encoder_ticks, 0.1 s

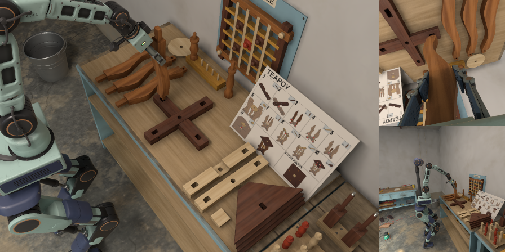R joints 2 7 13 116 -4 28 5, 546 86 286, 47 8 -88, -14 99 1, 55. Torso joints 288. Base. Camera 139 -860 1247, 30 51 -81, 87 -49 1
2072,2129,2191,3373,2002,2366,2105,55,288,0,0,2048

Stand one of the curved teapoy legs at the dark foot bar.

2073,2139,2190,3380,2004,2355,2104,46,288,0,0,2048
